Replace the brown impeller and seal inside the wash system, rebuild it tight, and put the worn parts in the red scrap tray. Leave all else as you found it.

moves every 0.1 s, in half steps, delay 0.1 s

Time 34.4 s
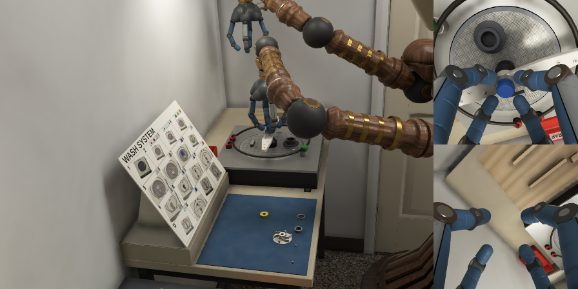C525 R521614730500600500484500401067t500457679i544500678m500544678r456500678e582589658 L531664633500600500504500400041t500530679i530500679m500469679r470500679e549618533

L501500498500596500500
L503498499500594500500e494520511
L503500499499594502500
L503498499499594502500e496518507
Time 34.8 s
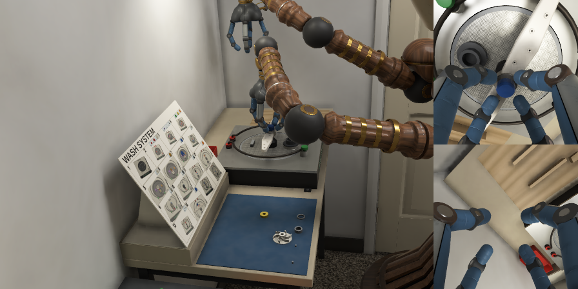C525 R521614730500600500484500401067t500457679i544500678m500544678r456500678e582589658 L531664633501600500436500423041t500530679i530500679m500469679r470500679e548623535

L503498499500594500500
L501498498500596500500e496516507
L501500498500596500500
L503498499500594500500
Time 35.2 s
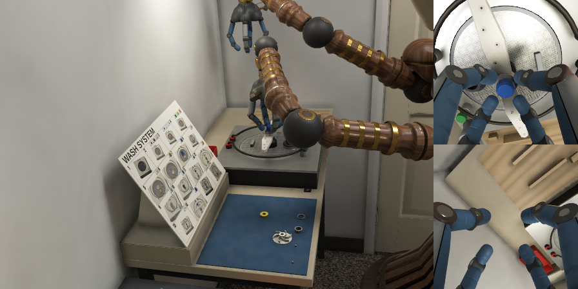C525 R521614730500600500483500401067t500457679i544500678m500544678r456500678e582589658 L531664633500600500403500477041t500530679i530500679m500469679r470500679e547626536

L503500499502594501500e496518507
L503500499501596503500
L504498497499584502500e498510508
L504498497500546500500
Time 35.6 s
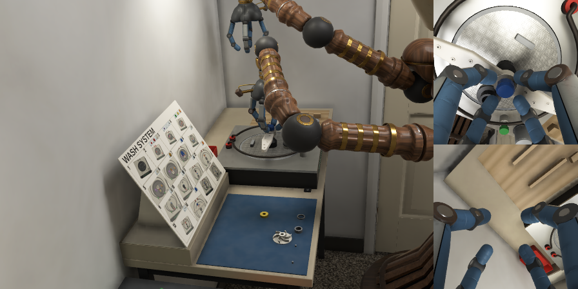C525 R521614730500600500484500401067t500457679i544500678m500544678r456500678e582589658 L532664633500600500417500555041t500530679i530500679m500469679r470500679e546630537

hold
L501498498500500500500
hold
Lt500496500i497500500m500505500r504500500
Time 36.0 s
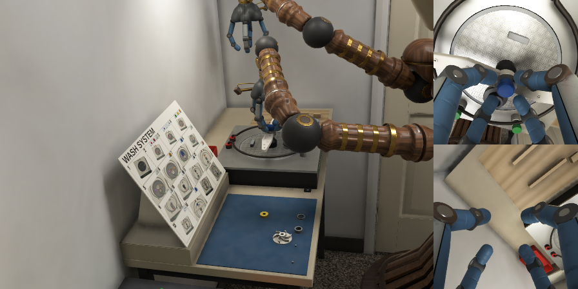C525 R521614730500600500484500401067t500457679i544500678m500544678r456500678e582589658 L531664633500600500424500565041t500530679i530500679m500469679r470500679e546630537

L501498498500498500500t500495500i496500500m500506500r505500500e502492496
L501498498500494500500t500495500i495500500m500506500r505500500e503484495
L501498498500492500500t500495500i495500500m500506500r505500500
L503498499502490501500t500495500i495500500m500506500r505500500
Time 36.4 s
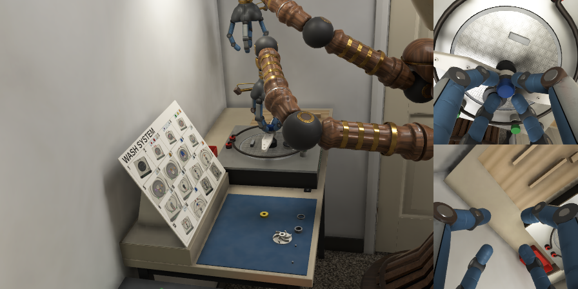C525 R521614730500600500484500401067t500457679i544500678m500544678r456500678e582589658 L531664633500600500423500564031t500525679i527500679m500474679r474500679e547628537

L503500499502484501500t500495500i495500500m500503499r505500500
L501500498500468500500t500500499i495500500m500501499r501500500
L501500498500438500500t500494497i493500496m500510495r508500496e502490501
L503500499500414500500t500487493i484500491m500521490r518500490
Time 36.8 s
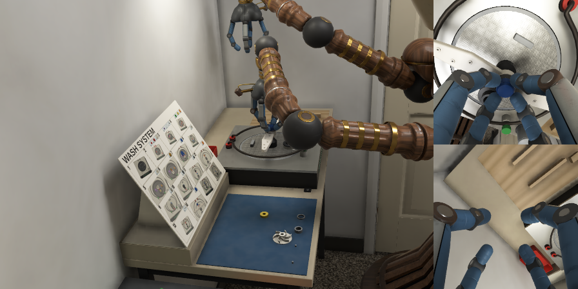C525 R521614730500600500484500401067t500457679i544500678m500544678r456500678e582589658 L531664633500600500411500546027t500523679i523500680m500476680r477500680e547628536

L503500499500406500500t500481490i476500485m500529484r526500484e504484497
L501498498500406500500t500481489i475500485m500528483r526500484
L502498496500404500500
L503498499500404500500i477501486e504486497
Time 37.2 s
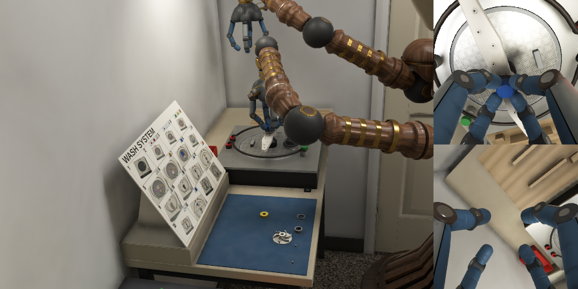C525 R521614730500600500484500401067t500457679i544500678m500544678r456500678e582589658 L531664633500600500403500476023t500521678i521499678m499478679r479501678e548624535

L503498499500406500500t500483490i477502486r526498485
L501498498500406500500m502527484e505482496
L501498498500404500500
L501498498500404500500e506480497
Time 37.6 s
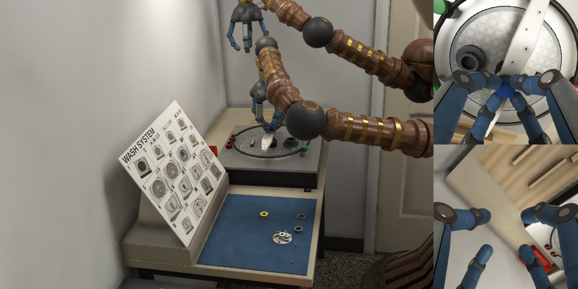C525 R521614730500600500484500401067t500457679i544500678m500544678r456500678e582589658 L531664633500600500444500417022t500521678i521499678m499479679r479501678e549620534

L501498498500404500500
L501498498502404501500e506480497
L501498498502406501500
L503498499500406500500e507478499
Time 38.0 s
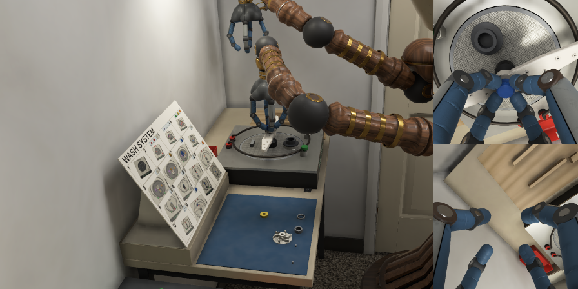C525 R521614730500600500484500401067t500457679i544500678m500544678r456500678e582589658 L531664633500600500505500400022t500521678i521499678m499479679r479501678e550614533

L501498498500404500500
L501498498500404500500i477503486r526497484e509476500
L501498498500406500500
L501498498502406501500e510476498
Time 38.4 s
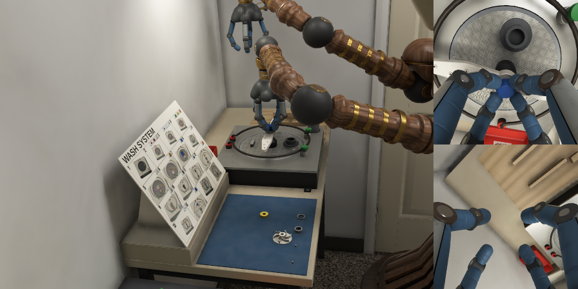C525 R521614730500600500484500401067t500457679i544500678m500544678r456500678e582589658 L531664633500600499576500435022t500521678i521499678m499479679r479501678e552608532

L501498498502404501500
L501498498502404501500e512472502
L501498498500404500500
L501498498500402500500e514470503
